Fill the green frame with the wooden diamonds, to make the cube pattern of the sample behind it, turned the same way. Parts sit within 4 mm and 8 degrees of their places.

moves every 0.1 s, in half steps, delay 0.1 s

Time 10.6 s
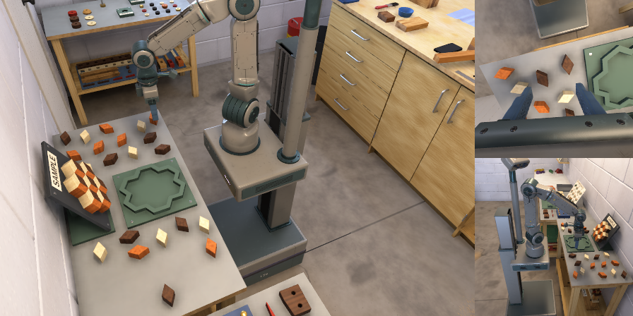C545 R426704512500600500529500404070e503608529

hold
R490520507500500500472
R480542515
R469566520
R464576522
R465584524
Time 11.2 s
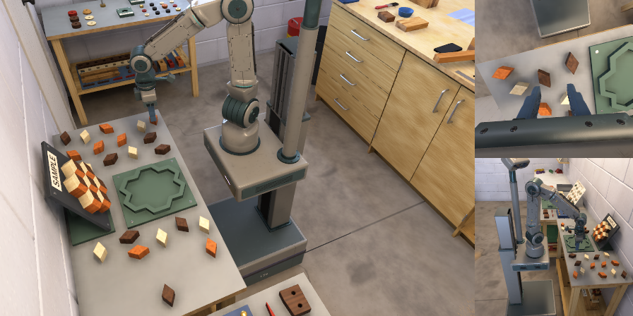C545 R422712514500600500529500404042e497608521

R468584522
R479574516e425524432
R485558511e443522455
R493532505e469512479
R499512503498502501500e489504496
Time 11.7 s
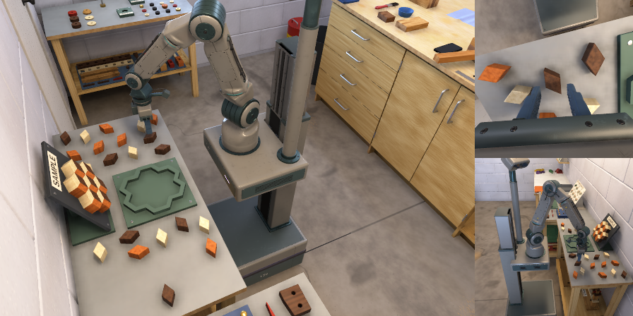C545 R416730519500600500529500404042e478613501

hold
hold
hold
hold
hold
